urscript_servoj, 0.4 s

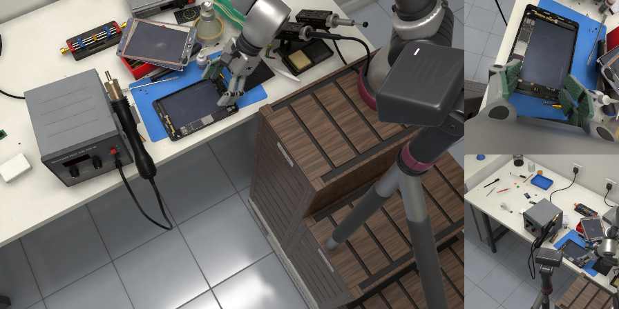R joints -44 28 132 105 23 35, 496 302 836, 3 55 -83, 100 -4 1, 81. Camera -67 586 1821, 35 -20 -91, -50 -87 0
servoj([-0.7680, 0.4910, 2.3112, 1.8353, 0.4038, 0.6043])
rq_move(72)

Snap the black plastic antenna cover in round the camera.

servoj([-0.7696, 0.4845, 2.3114, 1.8193, 0.4015, 0.6220])
rq_move(45)
